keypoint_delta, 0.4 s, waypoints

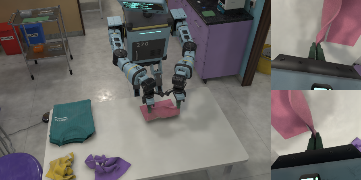R 36 1237 1220, 1 99 -12, 16 -12 -98, 3. L 231 1241 1260, 3 99 -11, -17 11 98, 4. Base. Camera 2172, -3 65 76, 100 5 0

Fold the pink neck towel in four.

R493499549509495460508490470 L497499556506495462506491472 B500500500
